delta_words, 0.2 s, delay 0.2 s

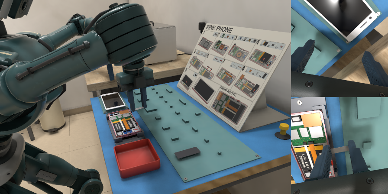R -51 322 666, 1 100 -1, 91 -1 42, 31. L -140 301 900, 1 100 0, -74 1 67, 85. Base. Camera 376, -3 40 92, 100 9 0

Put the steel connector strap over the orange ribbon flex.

R left 55 down 10 near 10 cw 6 tipleft 1 close 4 B500500500
